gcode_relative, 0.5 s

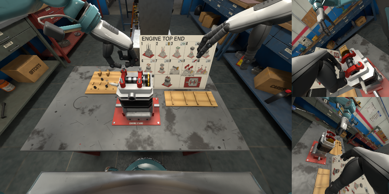R 432 -216 329, 0 0 -100, 50 87 0, 96, tips 16 -12 123, 21 105 124, 4 106 126. L 463 77 274, -1 1 -100, -17 98 1, 3, tips 18 -33 107, 18 -59 108, 7 -44 65. Base. Head 0 55. Camera 180 0 496, 57 0 -82, 0 -100 0

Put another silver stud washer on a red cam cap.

T1 G91 G1 X0.0 Y0.0 Z0.0 A0.0 B0.0 C0.0 S95.6
T2 G91 G1 X0.4 Y-0.5 Z-10.6 A0.0 B0.0 C0.0 S0.0
